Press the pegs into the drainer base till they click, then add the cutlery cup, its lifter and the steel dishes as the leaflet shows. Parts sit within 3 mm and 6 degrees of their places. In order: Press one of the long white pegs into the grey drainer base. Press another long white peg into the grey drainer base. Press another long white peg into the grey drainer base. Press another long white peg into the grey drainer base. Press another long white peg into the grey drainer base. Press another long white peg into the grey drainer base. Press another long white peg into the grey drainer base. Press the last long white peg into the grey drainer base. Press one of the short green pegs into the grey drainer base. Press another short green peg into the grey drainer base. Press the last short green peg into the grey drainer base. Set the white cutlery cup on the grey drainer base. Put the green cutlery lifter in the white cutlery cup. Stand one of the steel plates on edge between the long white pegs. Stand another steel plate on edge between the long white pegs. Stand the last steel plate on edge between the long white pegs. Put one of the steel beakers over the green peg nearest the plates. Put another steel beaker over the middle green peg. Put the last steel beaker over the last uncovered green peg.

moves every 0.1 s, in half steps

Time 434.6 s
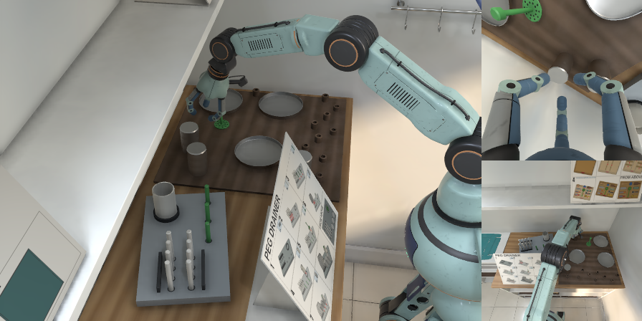C540 R466748608469593517480511403044t500470646i526515646m474515647e557666552

R535496604501530510500m499500500
R533500602501530510500
R532504598500530508500
R529506585498526507500
R524508570500522506500
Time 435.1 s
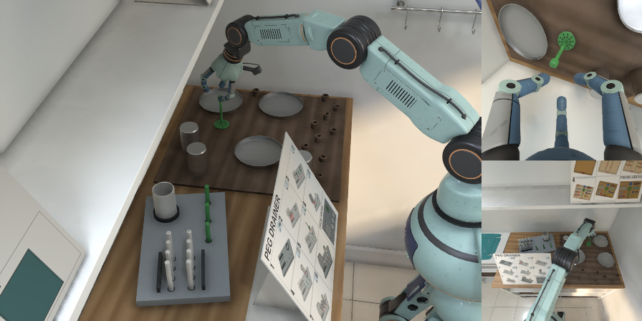C540 R475748634468591525454508412045t500470647i526515646m473515647e561672564

R515512546501514504500
R509514524501508504500
R502508509
hold
hold
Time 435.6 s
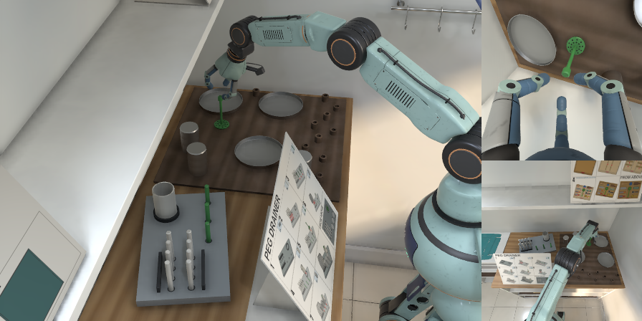C540 R476750639467590527449507414045t500470647i526515646m473515647e562675567

R500500500
R500502500m501499500
R500512500t500504499i495497499m506497498
R500524500t500501500i501500500m501500500
R500532500t500504499i495497499m505497499
R500532500t500499501i501500501m498501501
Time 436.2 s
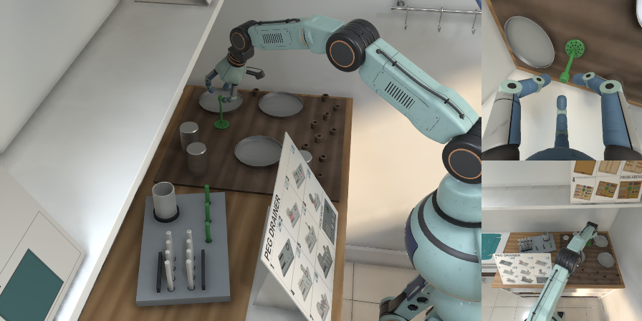C540 R477755639467590527449507414040t500472646i525514646m476514646e561676567

R500528500
R500520500i502501501
R500512500
R500504500
hold
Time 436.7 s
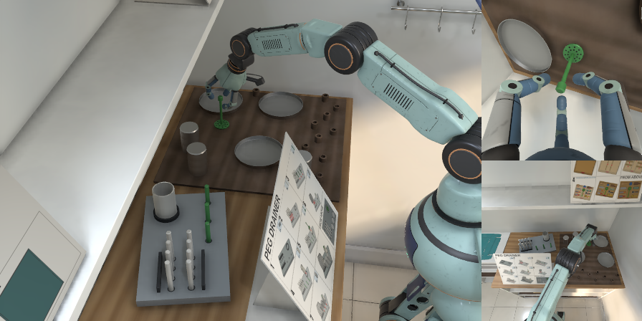C540 R477760639467590527449507414042t500471647i525514647m475514647e561678568

hold
Rt500513500i489494500m511494500
hold
Rt500513500i489494500m511494500
Rt500505498i494497498m506497498
Rt500514493i483490490m517490490
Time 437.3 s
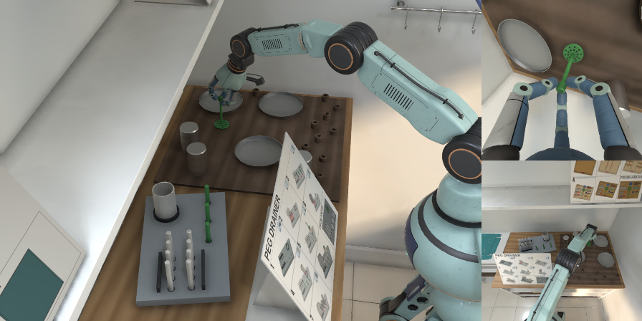C540 R477760639467590527449507414016t500485646i514508646m486508646e561678568

Rt500504498i496498498m504497498
Rt500509496i490494495m510493495
Rt500517492i481489488m519488488
Rt500524486i473484480m527484479
Rt500523487i474485481m526484480
